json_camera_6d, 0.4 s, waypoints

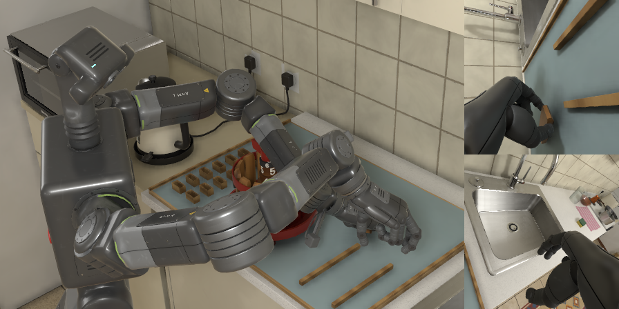R 285 163 1432, 7 84 54, 97 7 -23, 60, tips 15 9 124, 24 84 125, 6 84 125, -10 40 66, -21 39 59. L 319 172 1827, 27 32 91, -94 -12 32, 14, tips 15 -26 124, 15 -64 125, 7 -44 67, -10 -40 60, -21 -39 54. Base. Camera 1186, -7 -84 -53
{"right": {"position": [0.285, 0.163, 1.432], "rotation": [0.235, -0.536, 0.811, 0.970, 0.073, -0.233], "gripper": 0.060, "thumb": [0.015, 0.009, 0.124], "index": [0.024, 0.084, 0.125], "middle": [0.006, 0.084, 0.125], "ring": [-0.010, 0.040, 0.066], "little": [-0.021, 0.039, 0.059]}, "left": {"position": [0.319, 0.172, 1.827], "rotation": [-0.214, 0.941, -0.263, -0.939, -0.124, 0.322], "gripper": 0.014, "thumb": [0.015, -0.026, 0.124], "index": [0.015, -0.064, 0.125], "middle": [0.007, -0.044, 0.067], "ring": [-0.010, -0.040, 0.060], "little": [-0.021, -0.039, 0.054]}, "base": [0.000, 0.000, 0.000]}

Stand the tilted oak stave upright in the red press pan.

{"right": {"position": [0.283, 0.163, 1.431], "rotation": [0.235, -0.537, 0.810, 0.970, 0.073, -0.233], "gripper": 0.060, "thumb": [0.015, 0.009, 0.124], "index": [0.024, 0.085, 0.125], "middle": [0.006, 0.085, 0.125], "ring": [-0.010, 0.040, 0.066], "little": [-0.021, 0.039, 0.059]}, "left": {"position": [0.275, 0.101, 1.816], "rotation": [-0.310, 0.869, -0.386, -0.915, -0.162, 0.370], "gripper": 0.000, "thumb": [0.018, -0.053, 0.114], "index": [0.020, -0.037, 0.115], "middle": [0.007, -0.044, 0.063], "ring": [-0.010, -0.041, 0.057], "little": [-0.021, -0.041, 0.052]}, "base": [0.000, 0.000, 0.000]}
